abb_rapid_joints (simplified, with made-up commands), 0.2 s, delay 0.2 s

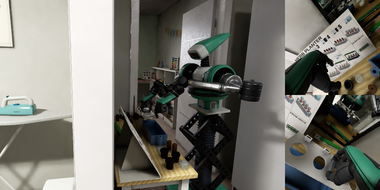R joints 47 39 -54 126 30 -97 65, 434 -87 164, -7 3 -100, 100 -5 -7, 18, tips 15 26 124, 15 74 125, 6 45 62, -10 43 56, -22 42 51. L joints 46 85 -40 129 64 -65 42, 445 288 235, 0 0 -100, -100 9 0, 33, tips 15 -13 125, 15 -78 126, 6 -43 72, -10 -40 64, -21 -39 58. Torso joints 289. Base. Camera 826 1310 549, -24 -95 -18, -97 24 3
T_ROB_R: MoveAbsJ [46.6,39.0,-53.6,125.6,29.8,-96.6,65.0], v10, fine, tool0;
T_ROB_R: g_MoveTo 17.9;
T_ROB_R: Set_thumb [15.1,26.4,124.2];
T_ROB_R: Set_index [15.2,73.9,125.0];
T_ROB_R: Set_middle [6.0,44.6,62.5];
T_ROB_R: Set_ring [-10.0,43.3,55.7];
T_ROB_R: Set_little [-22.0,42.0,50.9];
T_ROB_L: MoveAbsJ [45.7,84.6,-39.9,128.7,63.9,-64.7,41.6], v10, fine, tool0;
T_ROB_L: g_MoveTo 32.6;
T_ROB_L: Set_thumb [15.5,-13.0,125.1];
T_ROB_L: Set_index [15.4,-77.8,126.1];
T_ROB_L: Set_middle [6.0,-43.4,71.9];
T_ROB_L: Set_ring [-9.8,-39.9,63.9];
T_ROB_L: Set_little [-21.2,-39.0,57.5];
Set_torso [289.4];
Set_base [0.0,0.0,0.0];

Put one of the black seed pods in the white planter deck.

T_ROB_R: MoveAbsJ [46.2,26.9,-62.6,121.4,22.7,-100.6,72.1], v300, fine, tool0;
T_ROB_R: g_MoveTo 2.7;
T_ROB_R: Set_thumb [16.3,42.9,119.9];
T_ROB_R: Set_index [16.9,56.7,121.4];
T_ROB_R: Set_middle [6.0,44.1,62.7];
T_ROB_R: Set_ring [-10.3,42.7,55.8];
T_ROB_R: Set_little [-21.5,41.6,51.0];
T_ROB_L: MoveAbsJ [35.5,87.0,-47.4,124.4,54.3,-47.6,41.7], v300, fine, tool0;
T_ROB_L: g_MoveTo 52.0;
T_ROB_L: Set_thumb [15.2,-1.0,124.5];
T_ROB_L: Set_index [15.0,-92.6,125.8];
T_ROB_L: Set_middle [6.0,-43.2,74.5];
T_ROB_L: Set_ring [-9.8,-40.4,66.0];
T_ROB_L: Set_little [-20.9,-38.9,59.7];
Set_base [0.0,-0.1,0.0];
